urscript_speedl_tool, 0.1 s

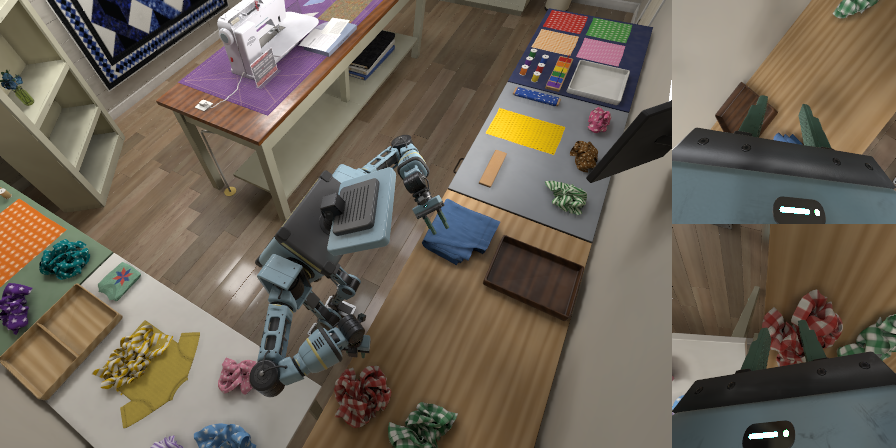R -35 1433 395, 5 99 -12, 99 -6 -15, 40. L 314 1271 828, 44 50 -75, -79 61 -5, 45. Base. Camera 1576, -6 82 56, 100 8 0

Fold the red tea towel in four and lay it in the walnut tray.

speedl(in_tool([-0.005, -0.013, 0.040, 0.11, -0.10, 0.16]), a=5) # right
rq_move(156) # right
speedl(in_tool([0.000, 0.000, 0.000, 0.00, 0.00, 0.00]), a=5) # left
rq_move(150) # left
set_base([0.000, 0.000, 0.00])
